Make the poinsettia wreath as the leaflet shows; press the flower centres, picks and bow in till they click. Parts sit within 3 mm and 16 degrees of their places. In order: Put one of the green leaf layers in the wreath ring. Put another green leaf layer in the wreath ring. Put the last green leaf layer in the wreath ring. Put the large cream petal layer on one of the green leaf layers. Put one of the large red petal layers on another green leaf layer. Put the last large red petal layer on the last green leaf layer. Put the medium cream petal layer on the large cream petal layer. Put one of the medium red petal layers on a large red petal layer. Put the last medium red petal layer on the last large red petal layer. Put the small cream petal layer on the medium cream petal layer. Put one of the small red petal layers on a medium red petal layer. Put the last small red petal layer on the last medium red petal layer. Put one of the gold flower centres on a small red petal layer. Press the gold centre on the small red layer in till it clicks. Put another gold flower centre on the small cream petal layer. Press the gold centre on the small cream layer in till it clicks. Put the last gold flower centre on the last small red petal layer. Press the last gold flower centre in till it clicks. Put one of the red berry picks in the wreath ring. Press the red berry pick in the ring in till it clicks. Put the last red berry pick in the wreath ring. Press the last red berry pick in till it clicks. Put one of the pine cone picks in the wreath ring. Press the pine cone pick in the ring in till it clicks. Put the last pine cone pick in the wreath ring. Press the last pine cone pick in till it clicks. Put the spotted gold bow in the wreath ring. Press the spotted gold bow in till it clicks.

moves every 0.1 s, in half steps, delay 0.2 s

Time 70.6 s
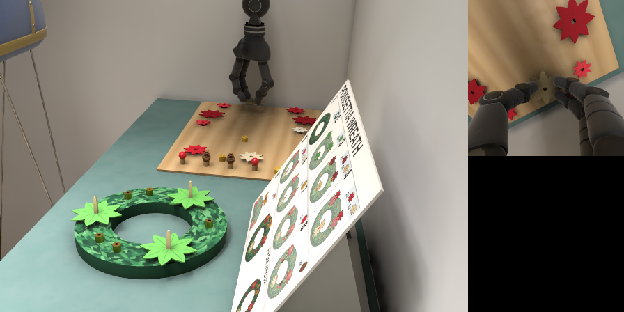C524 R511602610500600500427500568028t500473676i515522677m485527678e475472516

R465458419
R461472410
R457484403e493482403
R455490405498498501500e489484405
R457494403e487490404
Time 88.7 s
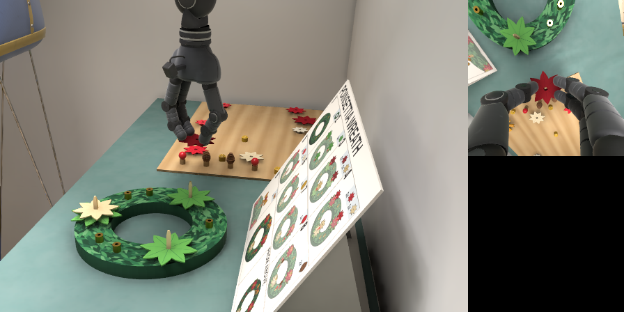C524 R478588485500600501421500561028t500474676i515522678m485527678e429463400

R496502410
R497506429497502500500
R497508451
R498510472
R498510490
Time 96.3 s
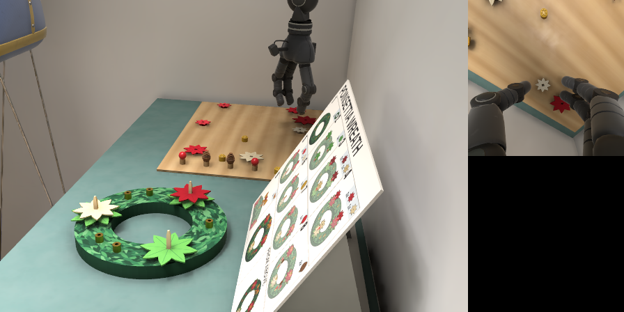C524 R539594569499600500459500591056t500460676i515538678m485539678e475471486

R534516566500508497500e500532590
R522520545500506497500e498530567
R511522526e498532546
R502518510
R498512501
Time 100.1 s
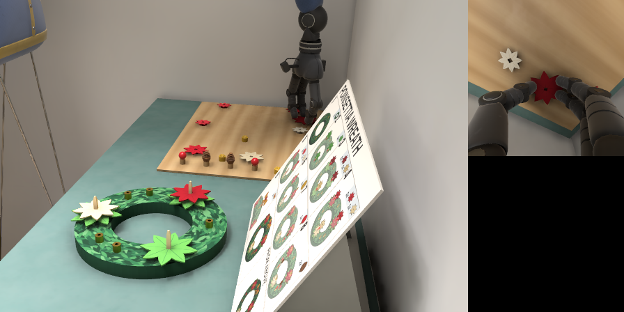C524 R549609588500600500466500594032t500472677i515526678m485528679e476486514

Rt500506499
hold
Rt500506498
Ri500496499m500494498
Rt500507498m500493498
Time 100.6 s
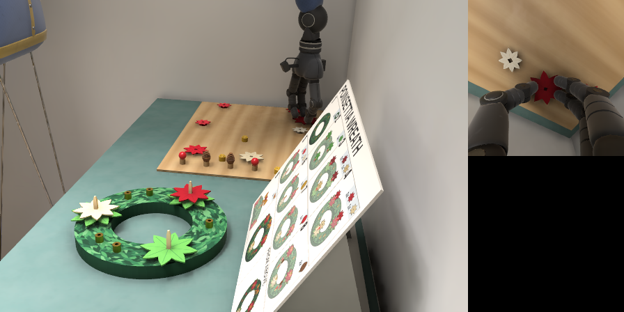C524 R549609588500600500466500594029t500474676i515524678m485527678e476486514

R498498501
R497492500
R497476500
R496460498500502500500
R492444489
R487434475498502501500
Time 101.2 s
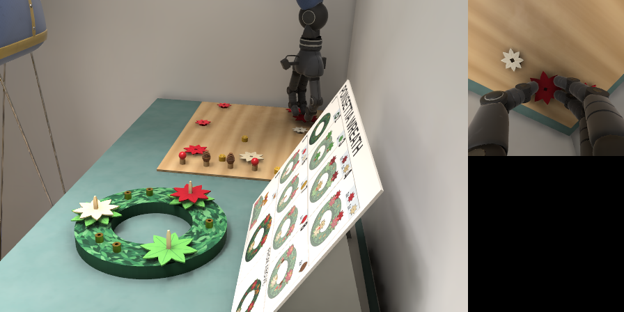C524 R549606588500600500466500594028t500474676i515523677m485527678e476484513

R478434455e499456447
R469444439501504502500e498458423
R464460420
R458472409500504503500
R457482403498504501500
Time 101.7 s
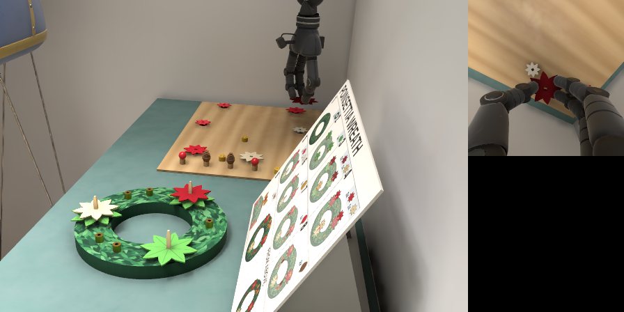C524 R543591576501600500469500595028t500474676i515523677m485527678e476472498

R455492405498504501500e483488399
R454496403500504503500e480492402
R455498405e475494402
R455498405500504503500
R455498405
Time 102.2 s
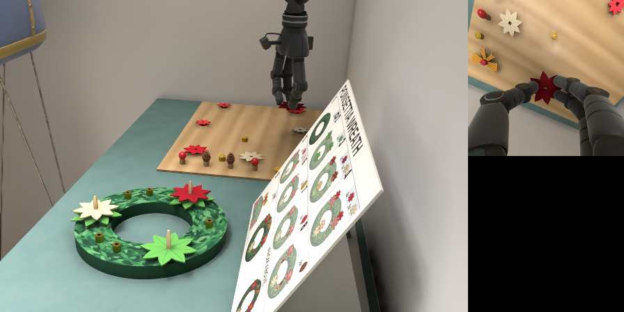C524 R531588549501600500472500596028t500474676i515523677m485527678e471467469

R455498405500504500500
R455498405500504500500e460496408
R454498403500504503500e459492417
R455496405
R455498405498504501500
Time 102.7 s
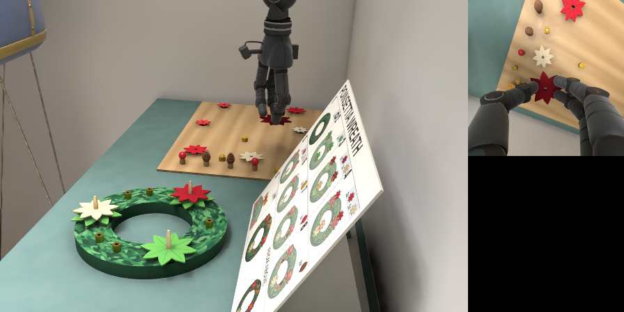C524 R519588522501600501475500597028t500474676i515523677m485527678e460465441

R455498405
R455498405498504501500e446498423
R456496406
R456496406498504501500
R455498405
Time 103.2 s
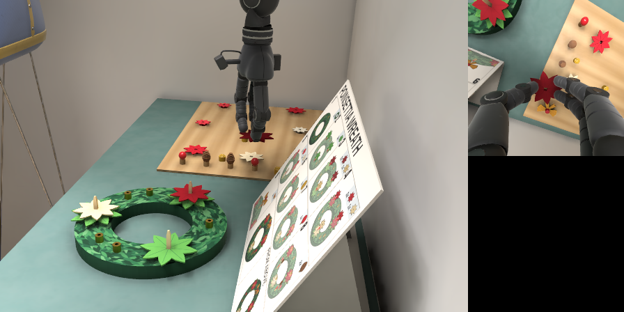C524 R507588495501600500479500598028t500474676i515523677m485527678e445464418

R454498403501504502500e428504426
R456496406
R455496405498504501500
R455498405498504501500
R455498405498504501500e421506440
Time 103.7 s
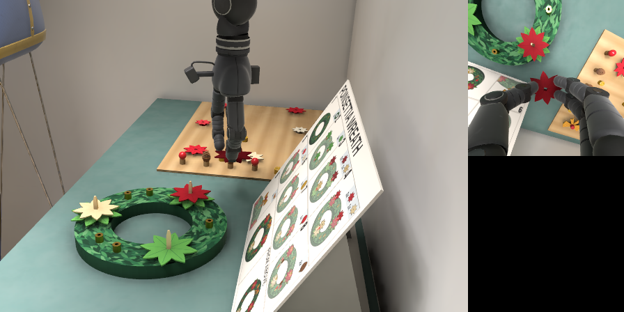C524 R494588469500600501482499598028t500474676i515523677m485527678e426464397

R456496406e419502444
R455496405498504501500e420508449
R456498406
R456500406498504501500
R456502409
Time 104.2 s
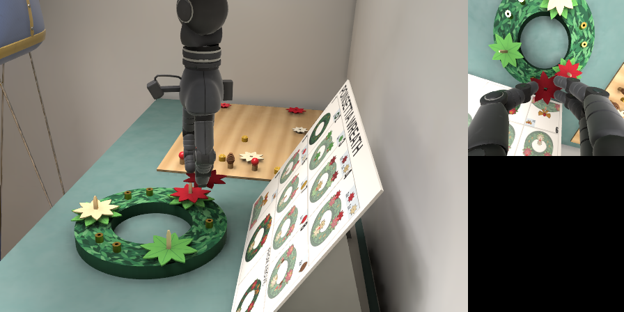C524 R482588441500600501485499599028t500474676i515523677m485527678e403466381

R461502420499504498500e429514469
R468504434
R478506455498502501500
R485510472
R494510487
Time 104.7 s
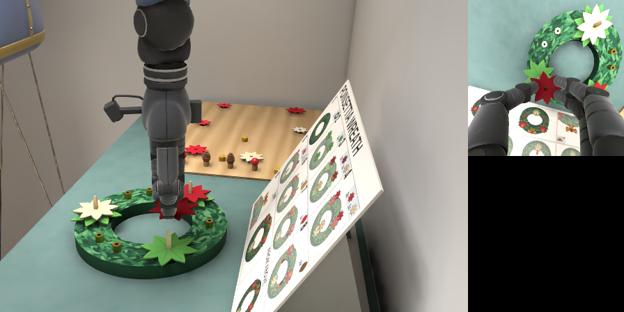C524 R472590419500600501488499599028t500474676i515523677m485527678e382471371

R496508498
R498506504
R498502504
R498500501
hold
